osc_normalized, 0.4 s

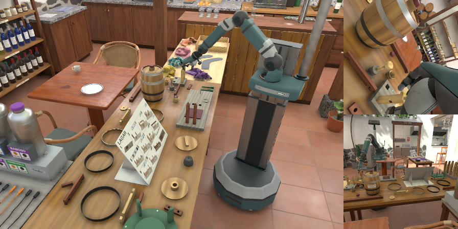R 4 -634 191, -32 -12 -94, 34 -94 0, 25, tips 15 19 124, 16 74 125, 6 43 74. Base. Camera 1634 273 1049, -69 -45 -57, -55 84 0

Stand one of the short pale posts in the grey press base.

[0.004, -0.002, 0.005, 0.000, 0.000, 0.000, 0.48, 0.000, 0.000, 0.000, 0.000, 0.000, 0.000, 0.000, 0.000, 0.000, -0.211, 0.002, -0.034]
